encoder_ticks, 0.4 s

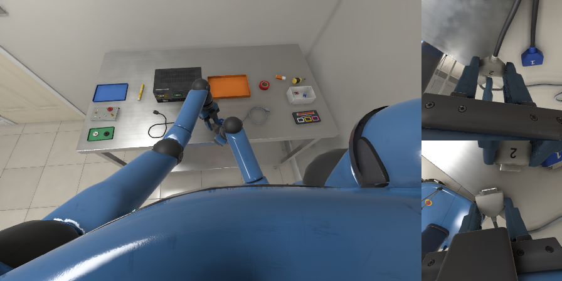R joints -10 -8 116 3 -94 -32, 428 -146 873, 24 9 -97, 66 -75 9, 38. L joints -31 40 52 18 -102 -118, 505 -123 897, -31 -17 -94, 48 -88 0, 38. Torso joints 725. Camera 90 -14 1629, 41 -10 -91, -23 -97 0
1939,1955,3372,2081,981,1687,38,1691,2498,2642,2255,891,705,38,725

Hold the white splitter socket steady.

1997,2006,3343,2110,917,1762,0,1691,2507,2609,2259,916,725,28,725
